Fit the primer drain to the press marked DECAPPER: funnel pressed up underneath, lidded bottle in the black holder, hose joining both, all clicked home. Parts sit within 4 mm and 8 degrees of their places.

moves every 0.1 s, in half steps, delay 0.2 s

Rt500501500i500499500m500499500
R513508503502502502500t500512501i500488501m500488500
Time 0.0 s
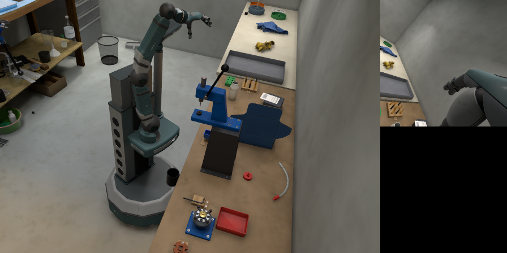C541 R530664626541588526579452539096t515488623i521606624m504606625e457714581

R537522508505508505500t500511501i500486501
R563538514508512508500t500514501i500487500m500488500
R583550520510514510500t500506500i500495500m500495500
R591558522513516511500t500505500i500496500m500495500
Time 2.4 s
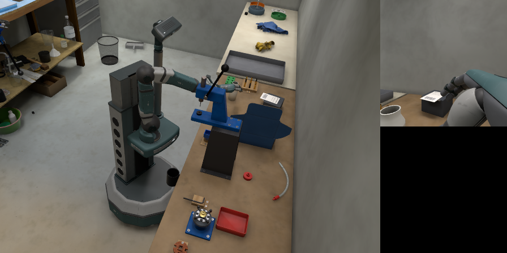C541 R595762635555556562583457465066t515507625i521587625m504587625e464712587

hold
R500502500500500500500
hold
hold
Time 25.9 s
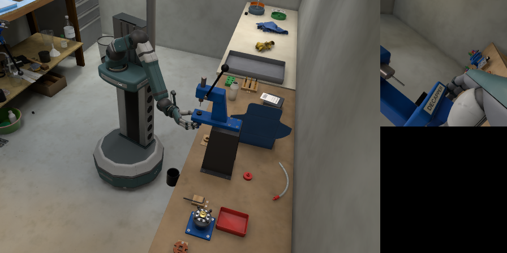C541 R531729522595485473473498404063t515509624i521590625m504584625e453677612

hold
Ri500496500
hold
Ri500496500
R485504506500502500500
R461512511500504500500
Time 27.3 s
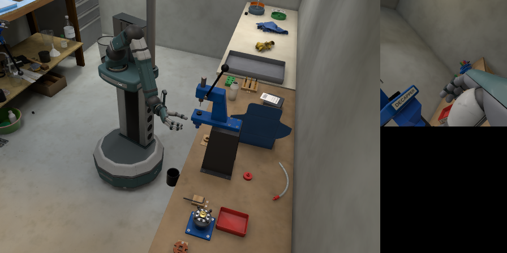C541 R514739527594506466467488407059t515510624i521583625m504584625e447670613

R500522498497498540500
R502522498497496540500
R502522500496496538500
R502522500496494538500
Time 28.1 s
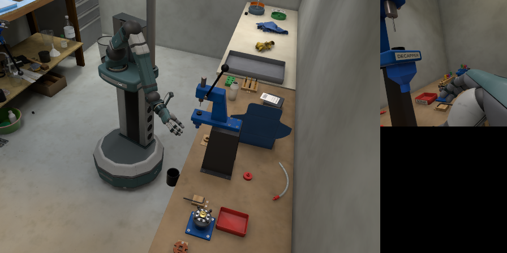C541 R513751526578554468484467407059t515510624i521583625m504584625e444666616

R502518498497490530500
R502514498497492523500
R502510500499494515500
hold
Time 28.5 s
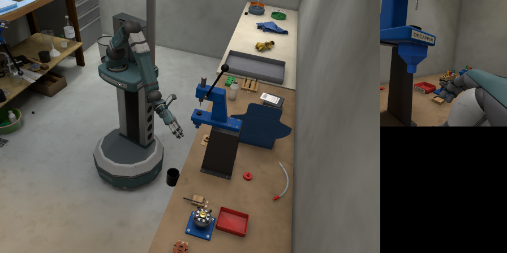C541 R513755526564571471500462407059t515510624i521583625m504584625e444666617

hold
hold
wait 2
R498498500500500500500 B502500501
B506500503
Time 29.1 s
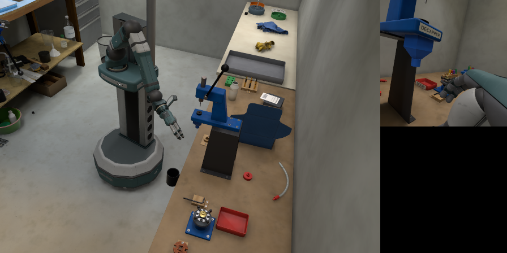C541 R514757526560575472504462408059t515510624i521583625m504584625e445666616

B511500506
B515500509
B519500511
R500500500 B523500512
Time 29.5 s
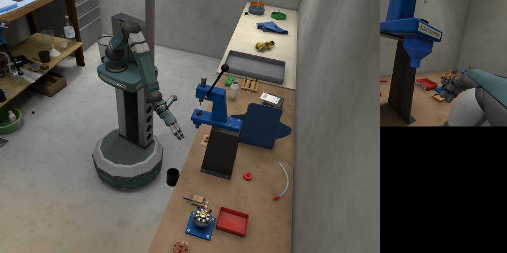C541 R514757525561575473506462408059t515510624i521583625m504584625e444666615

B528500514
B532500517
B535501520
R502500502 B539501523
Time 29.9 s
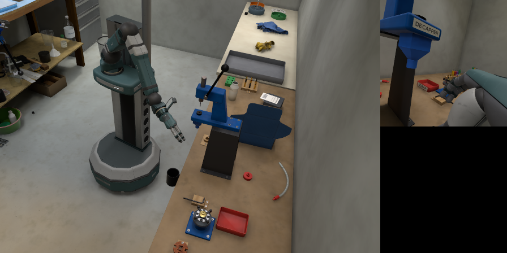C541 R515757520562575475509462408059t515510624i521583625m504584625e441666608

R502500502 B543501524
B546501525
B550501528
B553501531
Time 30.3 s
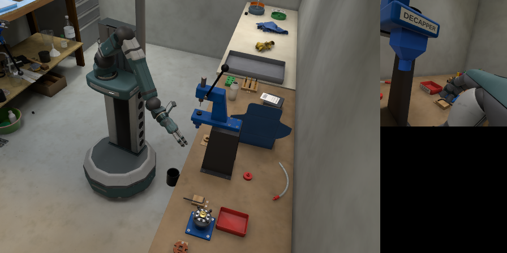C541 R517757512563575480516462409059t515510624i521583625m504584625e438666596

B556502533
B559502535
B562502535
B564502536
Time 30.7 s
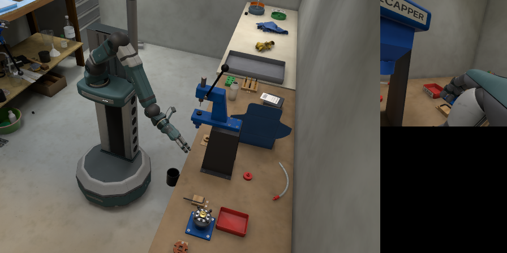C541 R521757503565575486524462411059t515510624i521583625m504584625e434666579

B567502539
B569503540
R500500500 B571503541
B572503541
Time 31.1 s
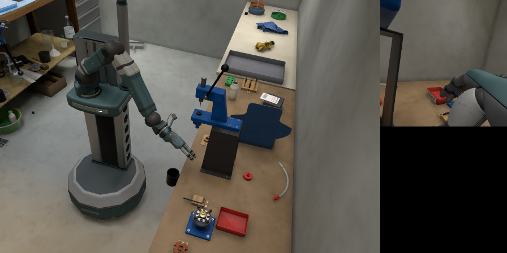C541 R526757491566575493534462414059t515510624i521583625m504584625e432666558

B574503541
B575503543
B577503544
B578503545
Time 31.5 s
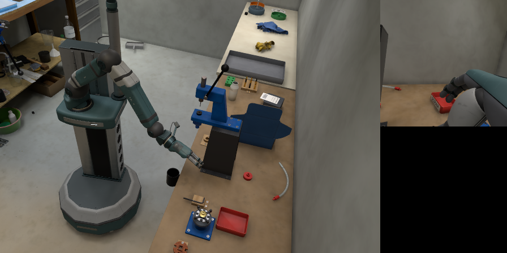C541 R533757479566575501544462419059t515510624i521583625m504584625e432666534

B578504545
B578504545
B579504544
B579503543
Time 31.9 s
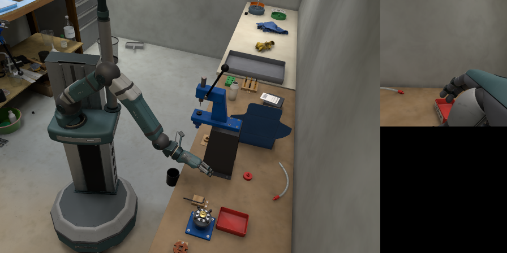C541 R543757468566575510555462425059t515510624i521583625m504584625e435666508

R500500500 B579503544
B578504545
B577504545
B576503542
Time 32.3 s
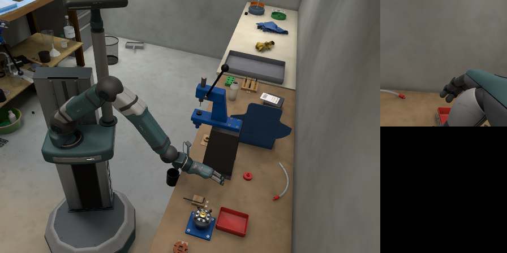C541 R554757456564575519564462433059t515510624i521583625m504584625e442666483

B575503541
B573503542
B572503541
B570503539
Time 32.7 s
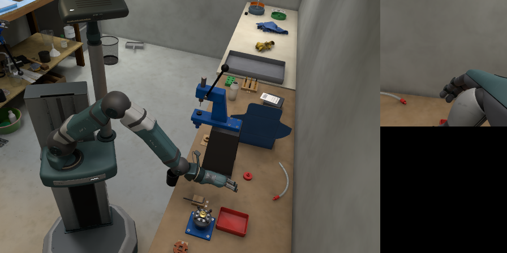C541 R566757448561575527572462442059t515510624i521583625m504584625e451666459

B568503538
B566503537
B563503534
B560502532
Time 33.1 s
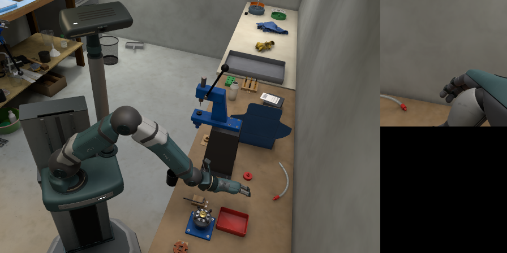C541 R578757442557575534578462451059t515510624i521583625m504584625e463666439

B558502530
B555502529
R500500500 B551502528
B548501525
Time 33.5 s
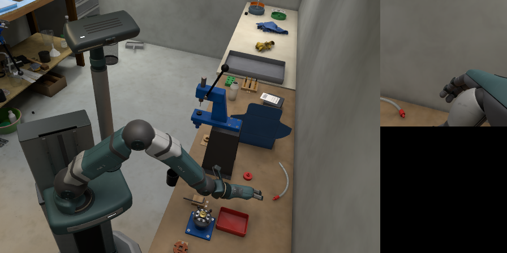C541 R589757438553575540583462459059t515510624i521583625m504584625e475666423

B545501522
B541501520
B537501519
B533501517
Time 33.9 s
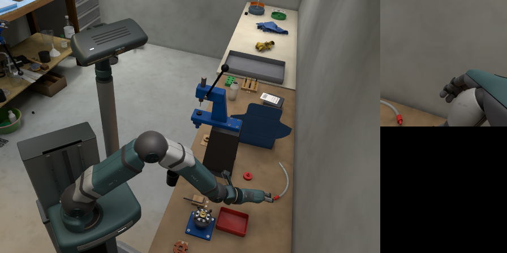C541 R598757435550575544586462466059t515510624i521583625m504584625e486666410

R500500498 B530501514
B526500511
B521500509
B517500508
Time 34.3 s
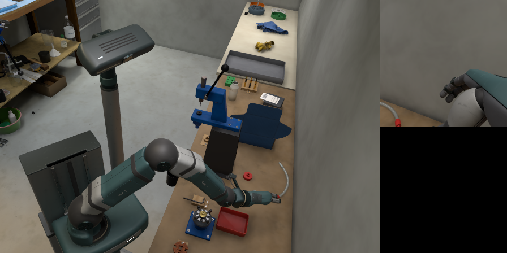C541 R604757433548575546588462471059t515510624i521583625m504584625e494666403

B513500508
B509500505
hold
hold
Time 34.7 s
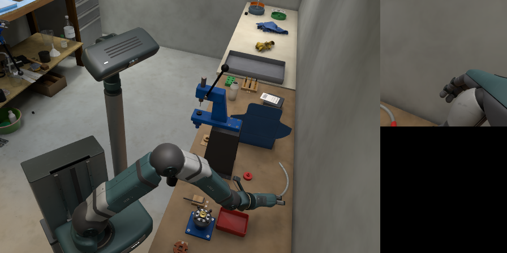C541 R608757431547575547588462473059t515510624i521583625m504584625e499666398

hold
hold
hold
hold
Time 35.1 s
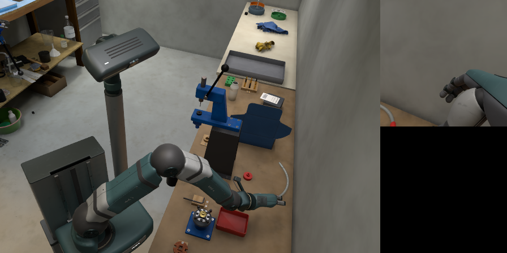C541 R608757431547575547588462473059t515510624i521583625m504584625e499666397

hold
hold
R500500502
R501502514492494502500
R500506529484490504500
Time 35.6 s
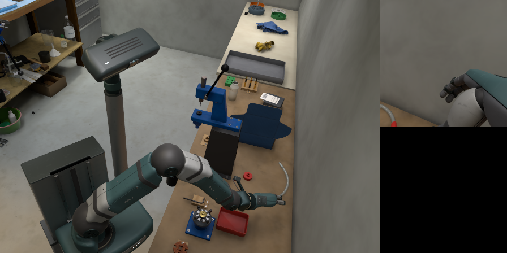C541 R608757432547575547588462473059t515510624i521583625m504584625e499666397

R502510545477484505500
R502512555473480506500
R502512561471476507500
R502512563469476507500
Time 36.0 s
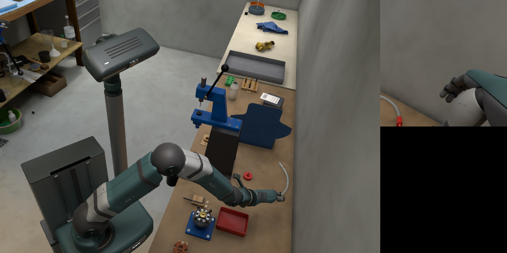C541 R608758437542580543591462483059t515510624i521583625m504584625e499667400

R502512561471476507500
R502512561471474507500
R502514563470474505500
R502512563472474504500
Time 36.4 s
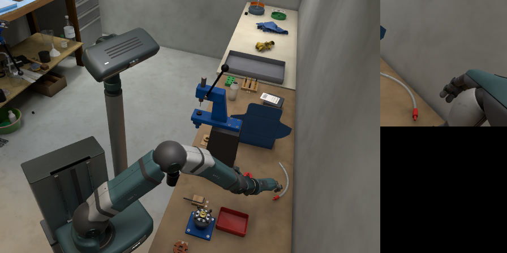C541 R608761449531590530594465507059t515510624i521583625m504584625e501670405

R500514564472474504500
R502512561472472504500
R502512561474472504500
R502514561474472504500
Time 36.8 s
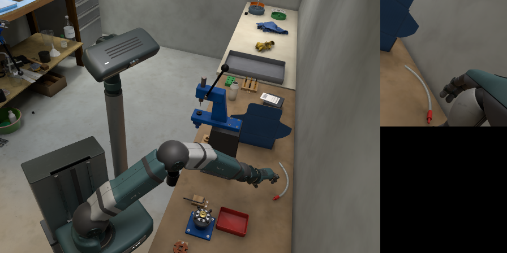C541 R608765461523596516591473531059t515510624i521583625m504584625e503675411

R500516562474470502500
R500514562474470502500
R500514562476470503500
R498516562476472503500
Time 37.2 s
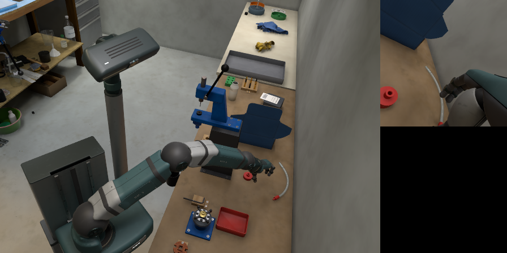C541 R609768473519598501582484554059t515510624i521583625m504584625e506683417

R493530561480472503500
R487542560484474502500
R484548547490482500500
R482542531
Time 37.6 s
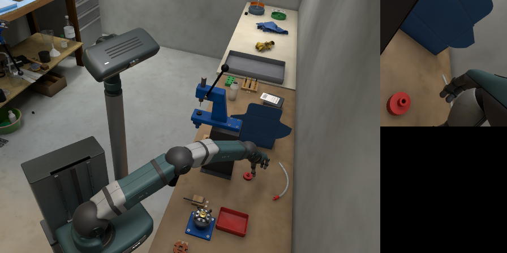C541 R608772486518598488569497572059t515510624i521583625m504584625e509697425

R489524513
hold
R498500500500500500500
R498500500
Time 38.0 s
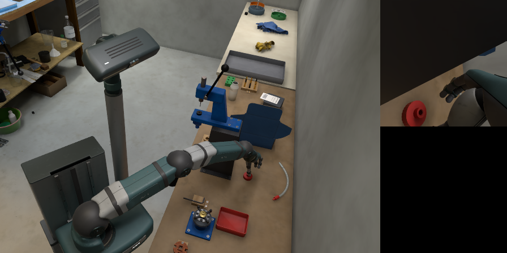C541 R605780492518597485563500578059t515510624i521583625m504584625e509705429

R498502498
R492518494
R487536489
R484542493
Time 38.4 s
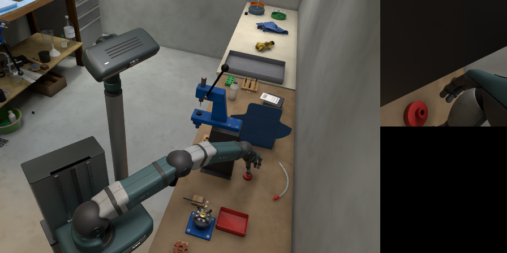C541 R605781492519597485563500578059t515510624i521583625m504584625e509704429

R487538505500498500500
R486532511
R488526511500498500500
R493514506
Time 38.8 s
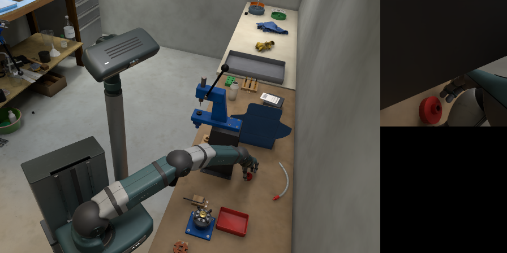C541 R602789492519597485562500578059t515510624i521583625m504584625e509704429

hold
hold
R498500500t500505500i501495500m500495500
R500498500
R500498500t500505500i500495500m500495500
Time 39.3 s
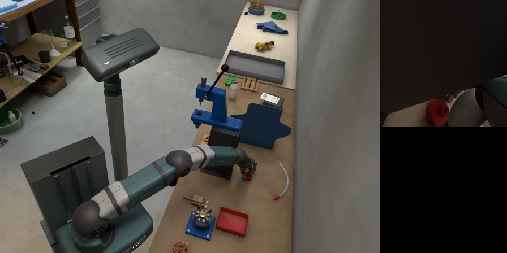C541 R601791493519597485562500578058t515510624i521582625m504584625e509706430

Rt500504500i500495500m500495500
Rt500504500i500495500m500495500
Rt500504500i500495500m500495500
Rt500504500i500495500m500495500
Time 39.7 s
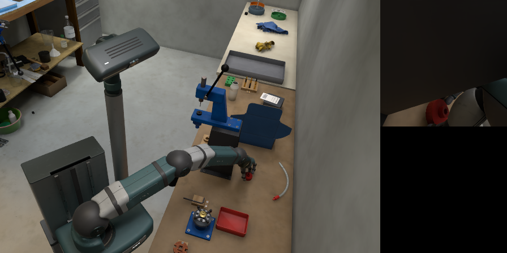C541 R601791493519597485562500579047t515515624i521577625m504578625e509706430

Rt500499500i500495500m500495500
Rt500501500i500500499m500501500
Rt500501500i500501500m500501500
Rt500501500i500503500m500503500
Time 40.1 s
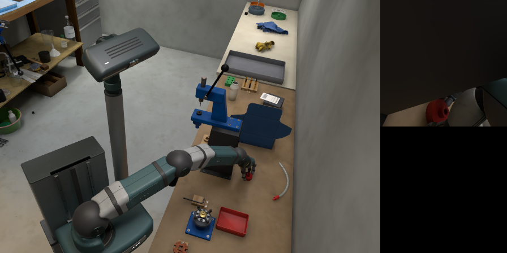C541 R601791493519597485562500579041t515517624i521572626m504573626e509706430

Rt500497500i500504500m500504500
Rt500495500i500506500m500506500
Rt500494500i500508500m500508500
Rt500496500
